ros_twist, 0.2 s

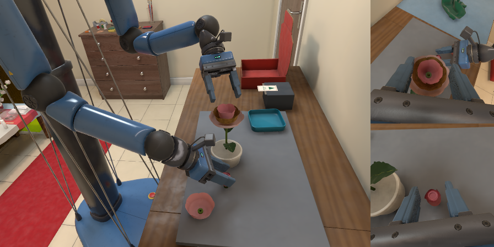R 568 -99 67, 67 38 -64, 49 -87 0, 46. L 533 24 254, 42 -64 -65, -84 -55 0, 64. Base. Camera 688 -579 599, -35 74 -57, 92 37 -9

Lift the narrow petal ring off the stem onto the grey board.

right_twist: {linear: {x: 0.000, y: 0.000, z: 0.000}, angular: {x: 0.00, y: 0.00, z: 0.00}}
right_gripper: {position: 0.046}
left_twist: {linear: {x: 0.022, y: -0.035, z: -0.089}, angular: {x: 0.00, y: 0.00, z: 0.00}}
left_gripper: {position: 0.064}
cmd_vel: {linear: {x: 0.000, y: 0.000}, angular: {z: 0.00}}
